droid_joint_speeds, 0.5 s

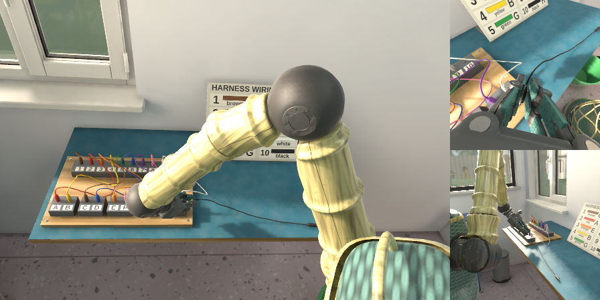R joints 155 -4 16 121 -50 -63 -14, 597 -228 101, -3 -68 -74, -92 31 -25, 11. Torso joints 466. Base. Camera 203 246 931, 37 -62 -69, -81 -58 10

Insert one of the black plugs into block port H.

[-0.35, -0.21, 0.22, -0.18, -0.66, -0.72, -0.07, 1.00, -0.002, 0.000, 0.000, 0.000]
